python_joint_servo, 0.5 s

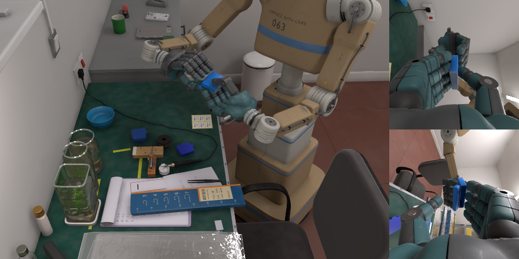R joints 21 31 86 -66 93 110, 485 -149 287, -9 99 -14, 8 15 99, 57, tips 0 -43 180, 43 39 184, 14 39 184, -14 39 184, -43 39 184. L joints 25 2 78 102 -89 103, 495 -63 293, -14 -98 15, 5 14 99, 12, tips 0 21 179, 43 -16 183, 14 -16 183, -14 -16 183, -43 -16 183. Torso joints 541. Camera 1411 664 1075, -56 -51 -65, -68 74 0
right.servo_j([0.372, 0.547, 1.494, -1.149, 1.629, 1.928])
right.gripper.move(0.057)
right.move_thumb(0.000, -0.043, 0.180)
right.move_index(0.043, 0.039, 0.184)
right.move_middle(0.014, 0.039, 0.184)
right.move_ring(-0.014, 0.039, 0.184)
right.move_little(-0.043, 0.039, 0.184)
left.servo_j([0.439, 0.027, 1.362, 1.772, -1.555, 1.790])
left.gripper.move(0.012)
left.move_thumb(0.000, 0.021, 0.179)
left.move_index(0.043, -0.016, 0.183)
left.move_middle(0.014, -0.016, 0.183)
left.move_ring(-0.014, -0.016, 0.183)
left.move_little(-0.043, -0.016, 0.183)
torso.move(0.541)

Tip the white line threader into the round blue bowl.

right.servo_j([0.121, 0.604, 1.892, -1.248, 1.207, 2.037])
right.gripper.move(0.056)
right.move_thumb(0.000, -0.043, 0.181)
left.servo_j([0.439, 0.027, 1.360, 1.773, -1.554, 1.790])
left.gripper.move(0.000)
left.move_thumb(0.000, 0.001, 0.171)
left.move_index(0.043, -0.008, 0.180)
left.move_middle(0.014, -0.008, 0.180)
left.move_ring(-0.014, -0.008, 0.180)
left.move_little(-0.043, -0.008, 0.180)
